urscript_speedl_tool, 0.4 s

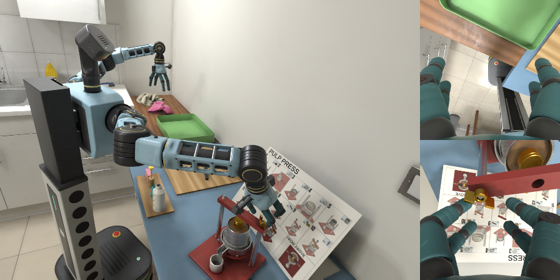R 207 480 523, 37 89 27, -59 0 81, 42, tips 18 -30 132, 19 28 131, -19 28 131, -19 -27 131. L -273 376 1425, 0 100 0, 75 0 -66, 112, tips 19 66 131, 19 -66 131, -19 -66 131, -19 66 131. Base. Camera 1508, 4 45 89, 100 -10 0

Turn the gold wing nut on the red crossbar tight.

speedl(in_tool([0.020, 0.009, -0.010, 0.00, 0.00, 0.00]), a=5) # right
rq_move(163) # right
set_thumb([0.000, 0.003, -0.002]) # right
set_index([0.000, 0.000, 0.000]) # right
set_middle([0.000, 0.000, 0.000]) # right
set_ring([0.000, 0.000, 0.000]) # right
speedl(in_tool([0.000, 0.000, 0.000, 0.00, 0.00, 0.00]), a=5) # left
rq_move(0) # left
set_thumb([0.000, 0.000, 0.000]) # left
set_index([0.000, 0.000, 0.000]) # left
set_middle([0.000, 0.000, 0.000]) # left
set_ring([0.000, 0.000, 0.000]) # left
set_base([0.000, 0.000, 0.000])
